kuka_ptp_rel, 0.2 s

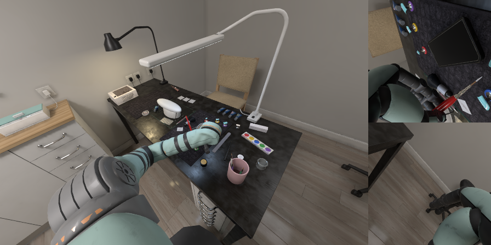R joints 25 15 1 134 67 -143 71, 446 -230 137, 0 0 -100, 100 0 0, 81, tips 13 -10 103, 18 89 104, 3 90 105. L joints 27 42 -21 117 49 -148 62, 454 399 108, -24 80 -54, -97 -14 22, 5, tips 13 -29 105, 21 -45 106, 6 -48 106. Torso joints 207. Base. Head 46 35. Camera 142 64 586, 46 59 -66, 71 -69 -12

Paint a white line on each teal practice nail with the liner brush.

L: PTP_REL {A1 -0.14, A2 -0.01, A3 0.14, A4 0.23, A5 0.10, A6 -0.21, A7 0.04}
L: GRIP(0.0)
